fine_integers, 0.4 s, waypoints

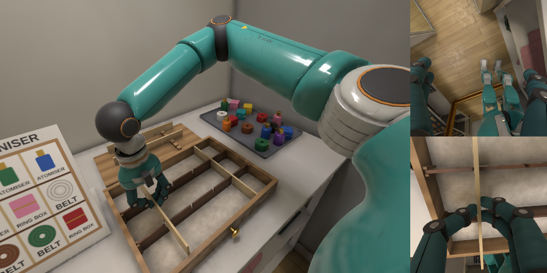R 365 -356 926, -7 -2 -100, -85 -52 7, 0, tips 0 -8 145, 12 8 146, -12 8 146. L 466 201 1055, 0 0 -100, 0 -100 0, 126, tips 0 75 145, 12 -74 147, -12 -74 147. Base. Camera 278 -55 1323, -12 -80 -58, -99 17 -2
36525,-35601,92622,26918,-15202,-792,0,0,-801,14458,1151,796,14555,-1152,799,14575,46596,20056,105477,31412,21,6,12610,0,7515,14544,1151,-7410,14652,-1152,-7410,14652,0,0,0

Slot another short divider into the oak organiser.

36545,-35632,91583,26963,-15172,-853,0,0,1301,13356,1152,-902,13662,-1151,-915,13664,46590,20054,105479,31413,20,6,12610,0,7516,14543,1152,-7410,14652,-1151,-7410,14652,5,-3,1
